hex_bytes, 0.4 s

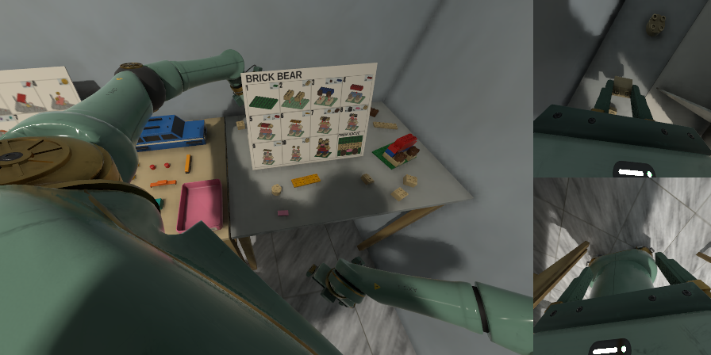R 190 678 46, 0 100 0, 76 0 -64, 110. L -47 446 649, 32 93 17, 47 0 -88, 30. Base. Head 40 54. Camera 1265, 0 81 58, 100 0 0

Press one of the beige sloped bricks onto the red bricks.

8008008008008008000006B47C9428800800800D03800800800800800
